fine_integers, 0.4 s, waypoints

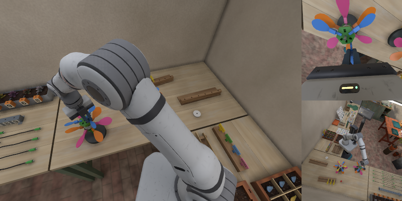R 245 530 221, -7 -11 -99, 85 -53 0, 8. Base. Head 11 53. Camera -5 165 801, 59 12 -80, 20 -98 0
24463,53021,22105,26887,14883,-1719,790,0,0,0,1995,9304

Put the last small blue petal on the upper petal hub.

23296,53986,20457,26969,14844,-1638,581,21,2,2,1994,9304
